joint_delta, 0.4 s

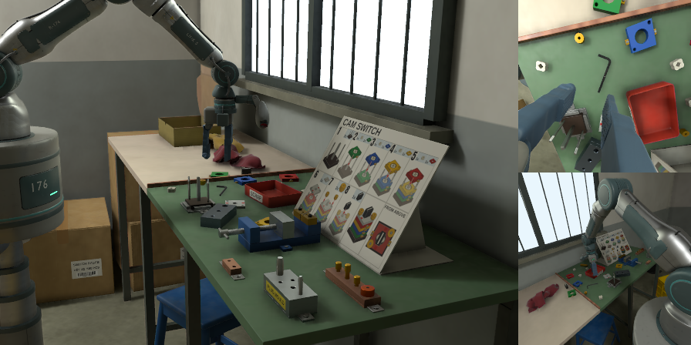R joints -34 49 87 -1 45 108, 547 351 118, 0 -1 -100, 96 29 -1, 46. Torso joints 246. Base. Camera 1286 -1168 509, -37 89 -25, 92 38 1

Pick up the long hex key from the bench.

R487559462504474548500 B500500500
